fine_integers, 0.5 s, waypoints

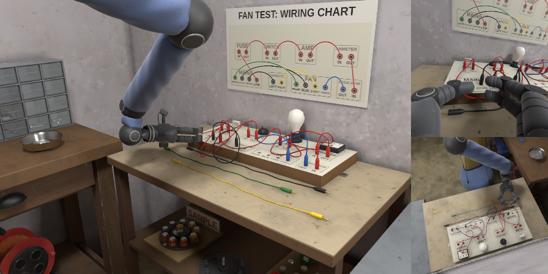R 898 -95 84, 93 -33 -18, -32 -95 7, 19, tips 0 -21 159, 15 20 160, -15 20 160. Base. Camera -93 -909 496, 75 58 -32, 60 -80 -4
89766,-9451,8431,22103,-2922,18204,1856,0,-2128,15892,1517,1959,16006,-1517,1996,16019,0,0,0

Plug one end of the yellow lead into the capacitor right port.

84710,-7081,12562,26217,-5772,16574,2740,0,-2564,15886,1517,2478,16010,-1517,2487,16016,1,1,-5
